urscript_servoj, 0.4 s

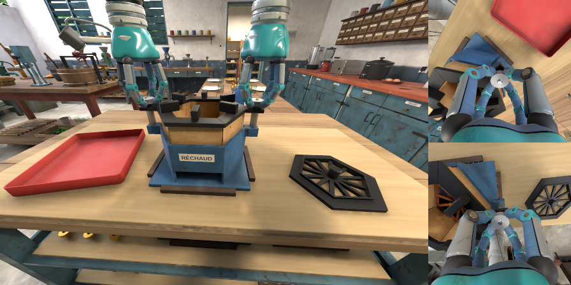R joints 91 30 -77 81 95 -87 -153, 484 -51 186, 0 0 -100, -74 -67 0, 23, tips 0 -18 124, 20 0 123, 0 18 122, -17 0 123. L joints 73 48 -58 97 -95 99 154, 474 192 184, 0 1 -100, -4 100 1, 23, tips 0 18 123, 18 0 123, 0 -18 123, -18 0 122. Torso joints 505. Base. Head 6 32. Camera 166 9 271, 85 8 -52, 10 -100 0
servoj([1.5937, 0.5161, -1.3458, 1.4137, 1.6544, -1.5172, -2.6654]) # right
rq_move(208) # right
set_thumb([0.000, -0.018, 0.124]) # right
set_index([0.020, 0.000, 0.123]) # right
set_middle([0.000, 0.018, 0.122]) # right
set_ring([-0.017, 0.000, 0.123]) # right
servoj([1.2700, 0.8295, -1.0130, 1.6981, -1.6591, 1.7291, 2.6954]) # left
rq_move(208) # left
set_thumb([0.000, 0.018, 0.123]) # left
set_index([0.018, 0.000, 0.123]) # left
set_middle([0.000, -0.018, 0.123]) # left
set_ring([-0.018, 0.000, 0.122]) # left
set_torso([0.505])
set_base([0.000, 0.000, 0.0000])
set_head([0.0998, 0.5514])

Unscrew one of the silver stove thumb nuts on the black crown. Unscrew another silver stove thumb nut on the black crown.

servoj([1.5869, 0.5179, -1.3347, 1.4188, 1.6444, -1.5249, -2.8807]) # right
rq_move(185) # right
set_thumb([0.000, -0.027, 0.123]) # right
set_index([0.027, 0.000, 0.123]) # right
set_middle([0.000, 0.027, 0.123]) # right
set_ring([-0.026, 0.000, 0.123]) # right
servoj([1.2678, 0.8253, -1.0074, 1.6962, -1.6628, 1.7338, 2.9130]) # left
rq_move(186) # left
set_thumb([0.000, 0.027, 0.123]) # left
set_index([0.027, 0.000, 0.123]) # left
set_middle([0.000, -0.026, 0.123]) # left
set_ring([-0.026, 0.000, 0.123]) # left
